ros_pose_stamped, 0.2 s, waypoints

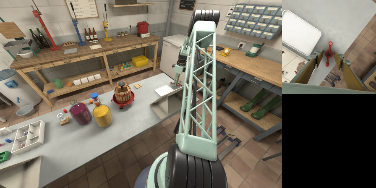R 690 -675 824, 0 0 -100, 45 -89 -1, 54. Camera 51 168 1588, 62 -36 -70, -50 -86 0
pose: {position: {x: 0.6898, y: -0.6748, z: 0.8241}, orientation: {x: -0.973, y: -0.232, z: 0.001, w: 0.003}}
gripper: {position: 0.0537}

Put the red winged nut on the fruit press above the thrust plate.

pose: {position: {x: 0.6898, y: -0.6747, z: 0.8196}, orientation: {x: -0.973, y: -0.232, z: -0.001, w: -0.001}}
gripper: {position: 0.0177}
